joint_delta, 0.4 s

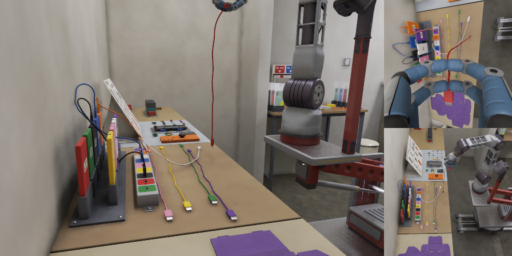R joints -27 -7 90 -15 82 -151, 710 131 492, 34 -12 -93, -94 1 -34, 0, tips 19 -6 132, 18 5 133, -18 8 131, -18 -7 131. Torso joints 336. Base. Camera 1008 977 310, -23 -95 -21, -97 23 0

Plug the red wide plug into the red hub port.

R500500500500500500501t500505497i500491495m500494497r500506497 B500500500
